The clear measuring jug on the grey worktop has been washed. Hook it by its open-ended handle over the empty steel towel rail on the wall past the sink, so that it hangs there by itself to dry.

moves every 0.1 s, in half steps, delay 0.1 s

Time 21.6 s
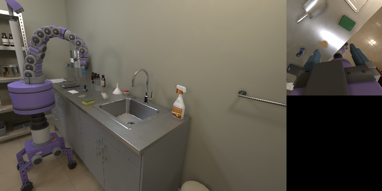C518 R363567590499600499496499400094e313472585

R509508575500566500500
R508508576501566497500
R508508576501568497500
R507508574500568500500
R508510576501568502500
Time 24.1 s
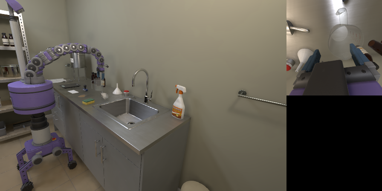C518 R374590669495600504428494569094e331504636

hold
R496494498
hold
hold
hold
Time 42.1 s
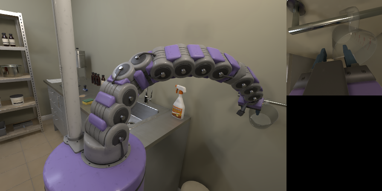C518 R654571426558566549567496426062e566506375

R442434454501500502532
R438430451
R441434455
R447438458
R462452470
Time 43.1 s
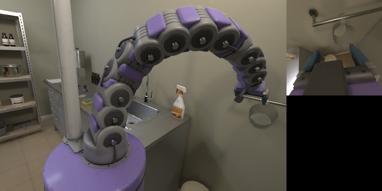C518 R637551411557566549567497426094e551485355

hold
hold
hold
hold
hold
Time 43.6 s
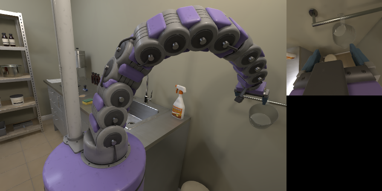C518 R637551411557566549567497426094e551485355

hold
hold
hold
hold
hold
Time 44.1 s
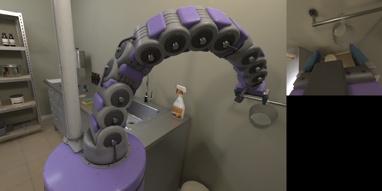C518 R637551411557566549567497426094e551485355

hold
hold
hold
hold
hold
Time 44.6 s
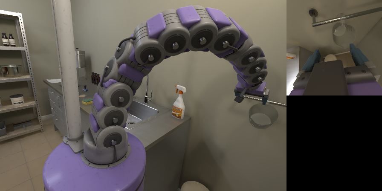C518 R637551411557566549567497426094e551485355

done
